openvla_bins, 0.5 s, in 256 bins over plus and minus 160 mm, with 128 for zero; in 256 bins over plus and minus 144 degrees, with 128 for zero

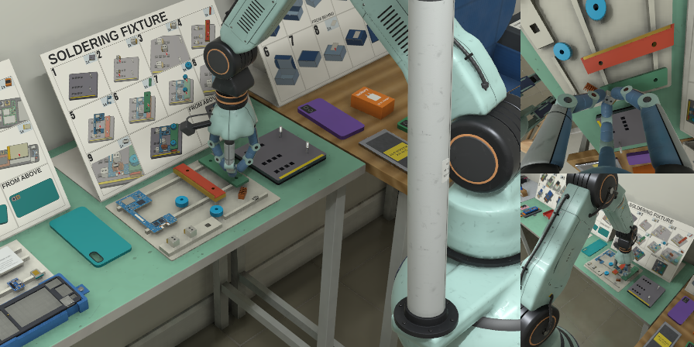R -53 -13 1693, 0 80 60, 11 -60 79, 11, tips 0 -11 145, 14 7 146, -13 6 146. Base. Camera 1841, 1 -81 -59

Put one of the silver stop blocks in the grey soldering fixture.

154 89 196 129 155 147 0 128 128 128 128 128 128 128 129 128 128 128 128
